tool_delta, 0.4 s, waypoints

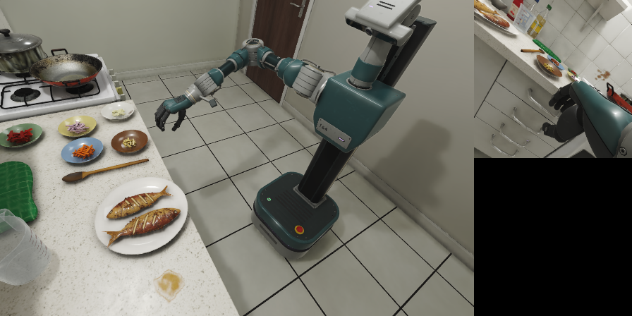R -201 584 705, -33 91 -25, -73 -41 -54, 35, tips 15 22 124, 21 71 125, 4 72 126, -12 72 122, -28 74 109. Camera 783, 9 71 70, 99 -12 0

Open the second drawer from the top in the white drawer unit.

R500459591500500500499t500500500i500500500m500500499r500500500l500500500
